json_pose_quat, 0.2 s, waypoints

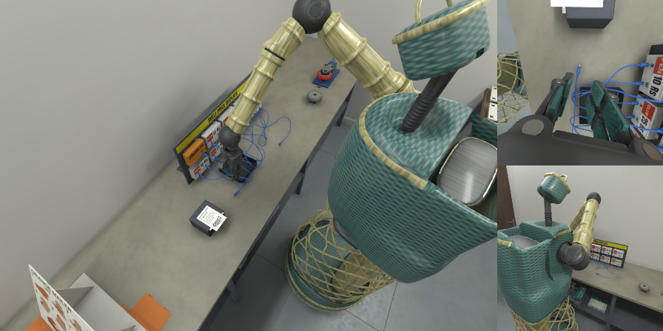R 535 276 987, 0 4 -100, 100 -10 0, 34. Base. Camera 13 668 1912, 43 -41 -81, -72 -69 -4
{"arm": {"position": [0.535, 0.276, 0.987], "rotation": [0.013, -0.740, -0.672, -0.014], "gripper": 0.034}, "base": [0.000, 0.000, 0.000]}

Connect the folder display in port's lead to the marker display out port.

{"arm": {"position": [0.534, 0.277, 0.930], "rotation": [0.016, -0.719, -0.695, -0.016]}}
